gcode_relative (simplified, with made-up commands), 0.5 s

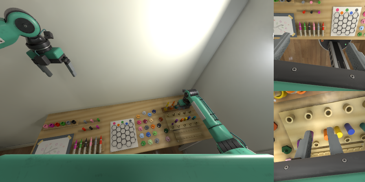R 577 -404 136, 0 -1 -100, 17 -99 1, 30. L 501 366 600, 0 0 -100, 0 -100 0, 110. Base. Head 0 49. Camera 133 0 902, 65 0 -76, 0 -100 0

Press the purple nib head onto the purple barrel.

T1 G91 G1 X-78.0 Y58.0 Z-46.5 A0.3 B-0.2 C0.0 S29.7
T2 G91 G1 X0.1 Y0.3 Z-0.1
